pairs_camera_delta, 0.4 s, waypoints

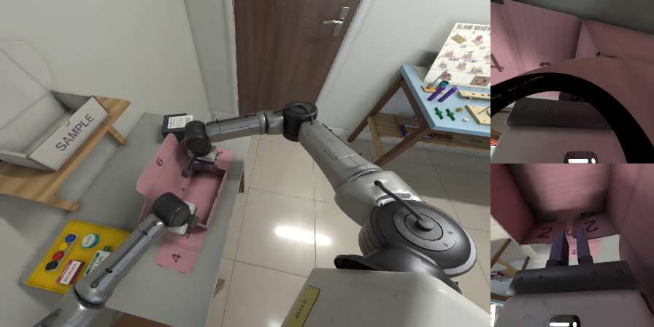R -154 2 667, 0 51 86, -97 -19 12, 16. L -205 217 601, 0 52 85, 25 -83 50, 3. Base. Camera 642, 0 -52 -85

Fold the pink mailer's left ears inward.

R: position x=+1 y=-5 z=-10 rotation rx=-0.5 ry=+0.3 rz=+0.5 grip=-16 | L: position x=+1 y=+1 z=+5 rotation rx=+0.0 ry=+0.0 rz=+0.1 grip=-3 | base forward=+0 left=+0 turn_left=+0.0
